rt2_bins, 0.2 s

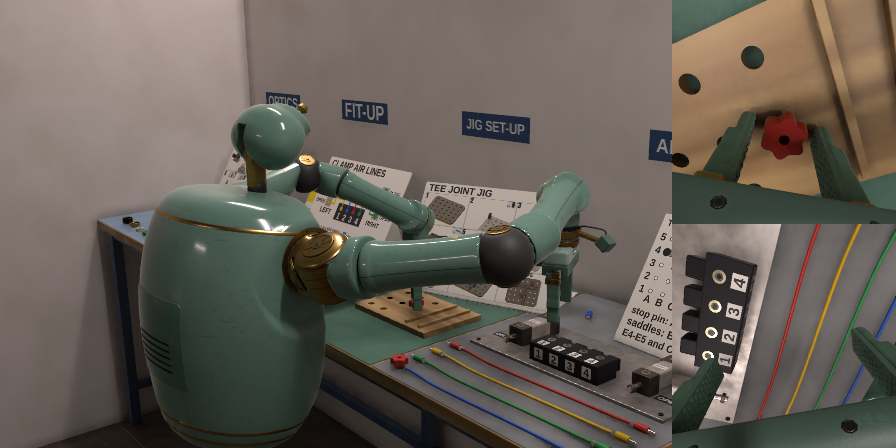R 480 -425 172, 0 -1 -100, -89 -45 1, 110. L 557 56 34, 0 0 -100, -60 -80 0, 49. Base. Camera -697 -1320 707, 58 78 -25, 80 -60 -4

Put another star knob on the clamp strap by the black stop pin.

0 128 128 128 128 128 128 0 128 128 127 128 128 128 142 128 128 128
